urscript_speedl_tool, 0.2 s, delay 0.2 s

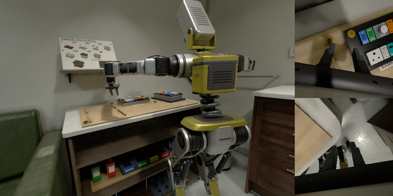R 497 148 1148, 0 100 0, 100 0 -1, 31. L -300 163 1169, 4 88 47, 100 0 -7, 42. Base. Camera 1075, -1 18 98, 100 4 0

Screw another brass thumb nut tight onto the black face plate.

speedl(in_tool([0.000, 0.000, 0.000, 0.00, 0.00, 0.00]), a=5) # right
rq_move(184) # right
speedl(in_tool([0.005, -0.060, 0.116, 0.44, 0.21, -0.69]), a=5) # left
rq_move(158) # left
set_base([0.000, 0.000, 0.00])
